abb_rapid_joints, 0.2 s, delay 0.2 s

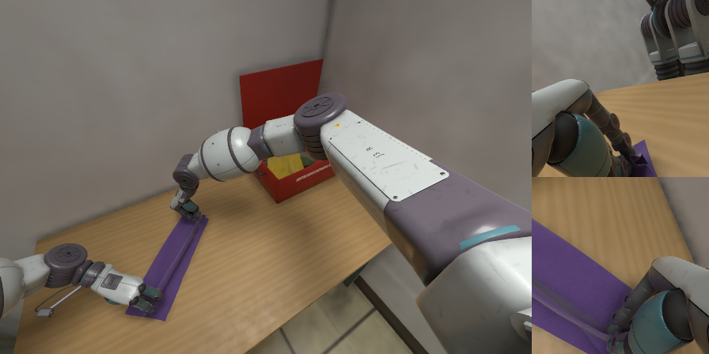R joints 91 6 -117 75 88 -45 5, 637 161 841, -13 -32 -94, 37 86 -35, 0, tips 23 46 154, 32 63 155, 6 59 152. L joints 75 73 -111 106 141 -54 -116, 349 285 840, -12 -32 -94, 33 88 -34, 0, tips 19 -47 153, 34 -60 154, 4 -60 154. Torso joints 563. Base. Head -12 45. Camera 115 -17 1546, 69 -15 -71, -21 -98 0
T_ROB_R: MoveAbsJ [91.0,6.2,-116.7,75.3,87.5,-45.0,5.3], vmax, fine, tool0;
T_ROB_R: g_MoveTo 0.0;
T_ROB_R: Set_thumb [22.7,46.3,153.8];
T_ROB_R: Set_index [31.9,62.8,155.0];
T_ROB_R: Set_middle [5.8,59.1,152.1];
T_ROB_L: MoveAbsJ [74.9,72.5,-111.0,106.4,140.6,-53.7,-116.0], vmax, fine, tool0;
T_ROB_L: g_MoveTo 0.0;
T_ROB_L: Set_thumb [19.4,-46.9,153.3];
T_ROB_L: Set_index [33.5,-60.2,153.9];
T_ROB_L: Set_middle [4.4,-59.9,153.6];
Set_torso [562.7];
Set_base [0.0,0.0,0.0];
Set_head [-12.1,45.0];

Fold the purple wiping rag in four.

T_ROB_R: MoveAbsJ [91.9,2.3,-116.4,71.0,91.6,-52.8,2.8], vmax, fine, tool0;
T_ROB_R: Set_thumb [25.2,77.9,140.5];
T_ROB_R: Set_index [28.0,41.0,144.7];
T_ROB_R: Set_middle [6.3,54.9,149.9];
T_ROB_L: MoveAbsJ [74.2,72.4,-110.6,103.6,148.7,-58.6,-122.1], vmax, fine, tool0;
T_ROB_L: Set_thumb [24.5,-78.0,140.4];
T_ROB_L: Set_index [28.3,-43.6,145.4];
T_ROB_L: Set_middle [6.4,-51.1,148.9];
Set_base [0.0,-0.1,0.0];
